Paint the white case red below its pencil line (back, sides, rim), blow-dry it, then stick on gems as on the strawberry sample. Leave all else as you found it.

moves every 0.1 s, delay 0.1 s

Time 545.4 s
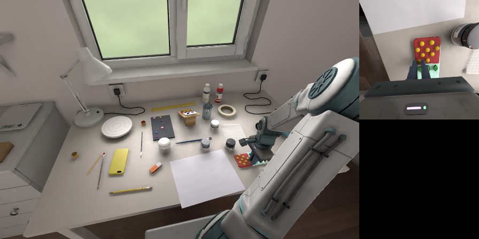C543 R585664355500600500482500598010e569536304 E489542

R500505500
hold
hold
hold
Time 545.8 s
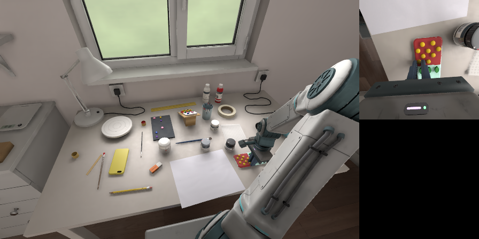C543 R585665355500600500482500598010e569536304 E489542

R500502500500500500507
hold
R500502500500500500510
R500502500500500500504
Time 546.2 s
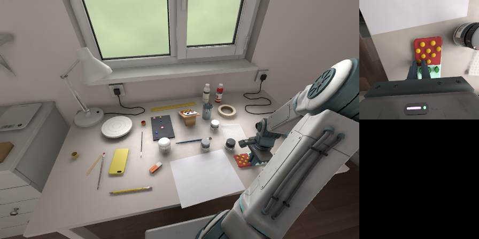C543 R585665355500600500482500598019e569536304 E489542

hold
hold
hold
hold
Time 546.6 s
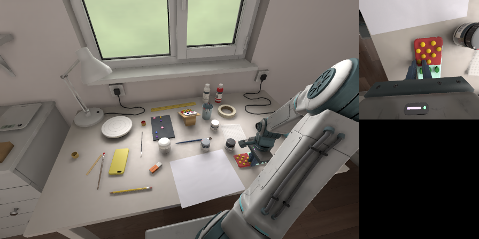C543 R585665355500600501482499598014e569536304 E489542

hold
R500500500
R500497500
R500495500
